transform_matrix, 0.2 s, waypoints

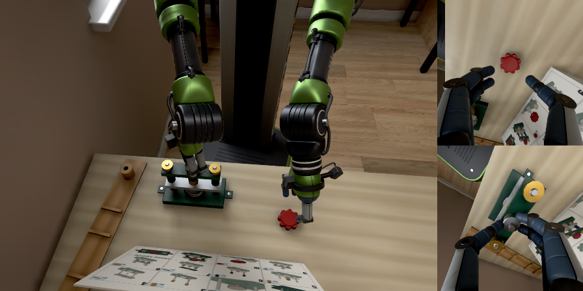R 493 -20 895, 1 -1 -100, 66 75 0, 20, tips 0 -18 145, 12 18 146, -12 19 147. L 499 250 847, 0 0 -100, 88 48 0, 52, tips 0 35 145, 12 -34 147, -12 -34 147. Base. Camera 869 190 1542, -56 -20 -80, -31 95 -2
right matrix: -0.748 0.663 0.007 0.493 0.663 0.748 -0.012 -0.020 -0.013 -0.004 -1.000 0.895; gripper: 0.020; thumb: 0.000 -0.018 0.145; index: 0.012 0.018 0.146; middle: -0.012 0.019 0.147
left matrix: -0.476 0.880 0.000 0.499 0.880 0.476 -0.001 0.250 -0.001 -0.001 -1.000 0.847; gripper: 0.052; thumb: 0.000 0.035 0.145; index: 0.012 -0.034 0.147; middle: -0.012 -0.034 0.147
base: 0.000 0.000 0.000

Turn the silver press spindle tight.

right matrix: -0.851 0.525 -0.004 0.493 0.525 0.851 0.000 -0.021 0.003 -0.002 -1.000 0.895; gripper: 0.023; thumb: 0.000 -0.021 0.145; index: 0.012 0.020 0.146; middle: -0.012 0.022 0.147
left matrix: -0.475 0.880 0.000 0.498 0.880 0.475 -0.001 0.251 -0.001 0.000 -1.000 0.805; gripper: 0.065; thumb: 0.000 0.041 0.145; index: 0.012 -0.041 0.147; middle: -0.012 -0.041 0.147
